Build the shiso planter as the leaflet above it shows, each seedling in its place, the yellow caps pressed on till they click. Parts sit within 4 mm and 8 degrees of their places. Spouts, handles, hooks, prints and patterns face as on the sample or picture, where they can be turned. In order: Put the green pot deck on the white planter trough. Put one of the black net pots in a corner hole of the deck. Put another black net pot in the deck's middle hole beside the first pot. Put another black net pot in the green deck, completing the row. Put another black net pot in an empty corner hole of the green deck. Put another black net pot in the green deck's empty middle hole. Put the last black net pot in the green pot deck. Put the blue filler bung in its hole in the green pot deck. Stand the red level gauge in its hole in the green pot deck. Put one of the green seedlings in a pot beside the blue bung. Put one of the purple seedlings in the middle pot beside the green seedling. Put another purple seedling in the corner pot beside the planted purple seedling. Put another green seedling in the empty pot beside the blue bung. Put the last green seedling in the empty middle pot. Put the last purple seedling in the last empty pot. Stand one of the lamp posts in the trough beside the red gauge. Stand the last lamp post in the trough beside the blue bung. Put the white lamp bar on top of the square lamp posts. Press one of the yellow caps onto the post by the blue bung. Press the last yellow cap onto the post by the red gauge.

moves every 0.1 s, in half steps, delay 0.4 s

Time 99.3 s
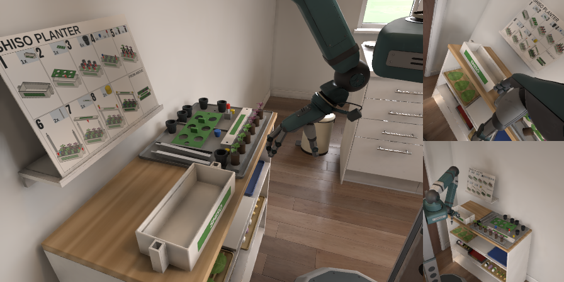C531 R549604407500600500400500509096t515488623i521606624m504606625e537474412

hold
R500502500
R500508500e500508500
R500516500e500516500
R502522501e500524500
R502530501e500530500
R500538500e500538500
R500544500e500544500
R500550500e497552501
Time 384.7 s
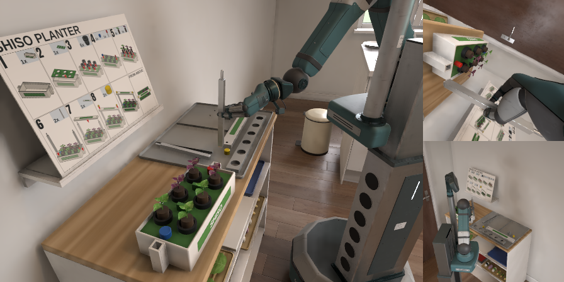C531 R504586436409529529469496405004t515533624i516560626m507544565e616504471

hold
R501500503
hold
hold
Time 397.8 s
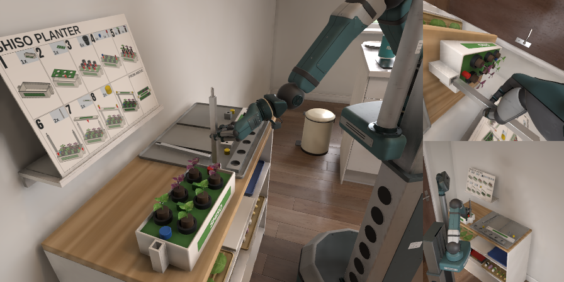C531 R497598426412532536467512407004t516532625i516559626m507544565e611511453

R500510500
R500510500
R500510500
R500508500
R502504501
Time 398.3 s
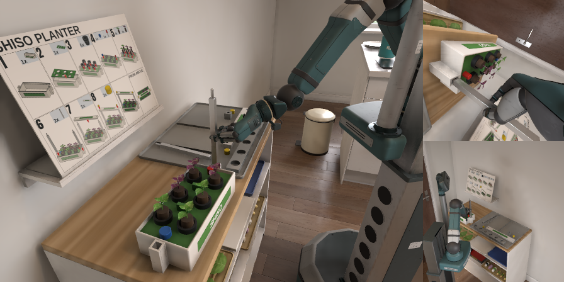C531 R497599426412532536466512407004t516532625i516559626m507544565e610511452

R502502501
hold
hold
hold
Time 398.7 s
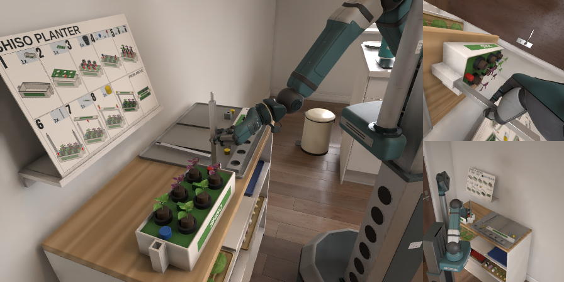C531 R497601426412532536466512407004t515532624i516559626m507544565e609512452

R500508500
R502516501
R502524501
R502528501501500503500
R502528501
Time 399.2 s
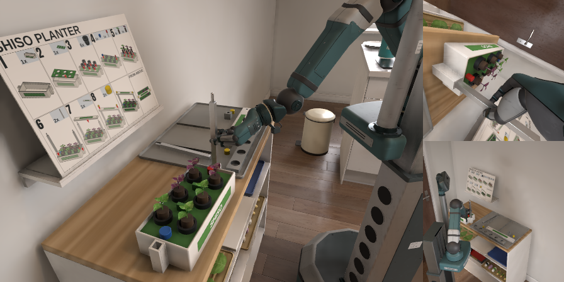C531 R497602426412532536466512407004t515532624i516559626m507544565e609512452

R502526501
R500518500
R500510500
hold
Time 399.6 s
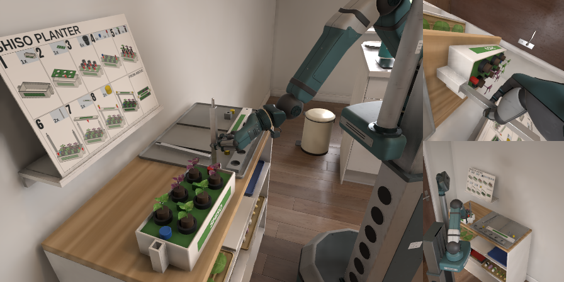C531 R497606426412531536467512407004t515532624i516559626m507544565e606515451

R503502499
hold
hold
Rt501505499i501495498
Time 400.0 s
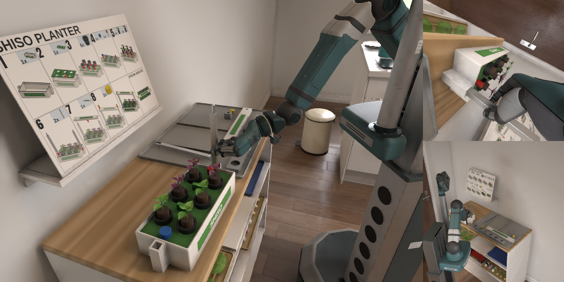C531 R497610426412531536467512407004t515532624i516559626m507544565e604517451

Rt500502500i500498500
Rt500499500i500501500
Rt500497500i500503500
Rt500495500i499505500
